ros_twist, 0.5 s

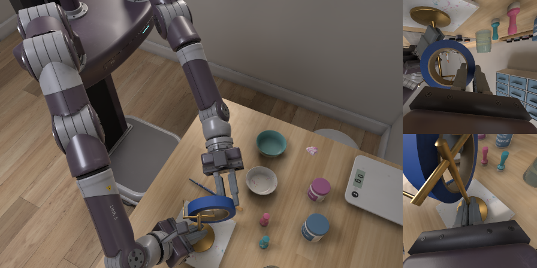R 566 -367 802, 37 69 -62, 88 -47 0, 7. L 610 -296 890, 57 -77 -30, 82 52 24, 19. Camera 698 -604 1610, -27 51 -82, 89 46 0

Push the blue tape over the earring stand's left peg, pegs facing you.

right_twist: {linear: {x: 0.000, y: 0.000, z: 0.000}, angular: {x: 0.00, y: 0.00, z: 0.00}}
right_gripper: {position: 0.000}
left_twist: {linear: {x: 0.006, y: -0.007, z: -0.014}, angular: {x: 0.00, y: 0.00, z: 0.00}}
left_gripper: {position: 0.000}
